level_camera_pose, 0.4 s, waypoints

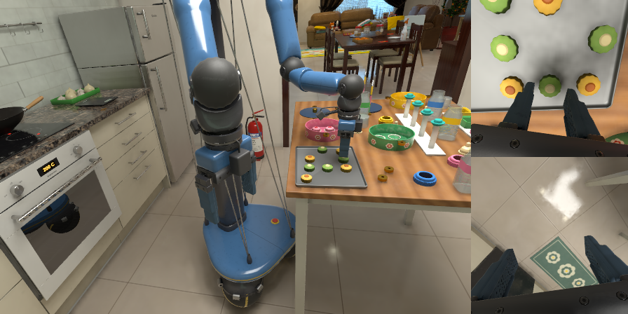R -40 319 412, 0 100 0, 68 0 73, 94. L 335 470 838, 0 100 0, 41 0 91, 42. Base. Camera 519, -5 48 88, 99 10 0
R490580353500600500568500573094 L584617459500600500541500591042 B500500500

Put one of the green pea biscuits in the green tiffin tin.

L584624460500600500541500591042
